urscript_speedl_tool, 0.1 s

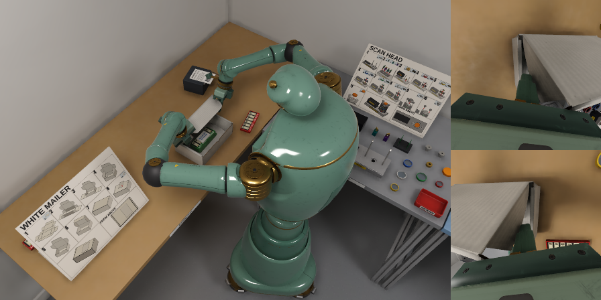R -27 1315 1199, -20 95 -24, 34 30 89, 0. L -162 1315 1009, 14 95 28, 71 -29 64, 0. Base. Camera 2301, 0 81 59, 100 0 0

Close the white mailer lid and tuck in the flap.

speedl(in_tool([-0.031, 0.015, 0.037, -0.11, 0.47, -0.18]), a=5) # right
rq_move(254) # right
speedl(in_tool([-0.037, -0.012, 0.036, 0.07, 0.48, 0.16]), a=5) # left
rq_move(255) # left
set_base([0.000, 0.000, 0.00])
